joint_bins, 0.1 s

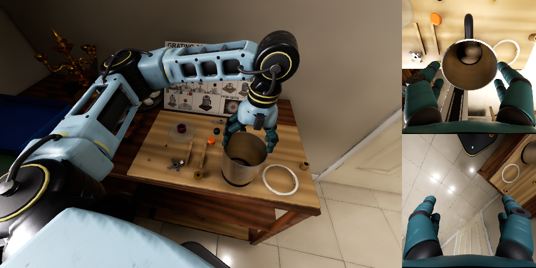R joints 155 60 -116 101 -53 115 161, 365 -300 380, 0 0 -100, 48 88 0, 112, tips 19 -66 131, 19 66 131, -19 66 131, -19 -66 131. L joints 94 33 -78 108 -83 103 8, 417 84 188, 0 0 -100, 38 -93 0, 99, tips 19 57 132, 19 -58 132, -19 -58 132, -19 58 132. Torso joints 609. Base. Head 33 49. Camera 119 41 527, 55 36 -75, 54 -84 0

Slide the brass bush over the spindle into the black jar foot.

128 128 128 128 128 128 128 255 128 128 128 128 128 128 128 128 128 128 128 128 131 133 125 133 131 126 107 189 128 123 127 128 132 127 128 133 127 128 123 128 128 128 128 128 128 128
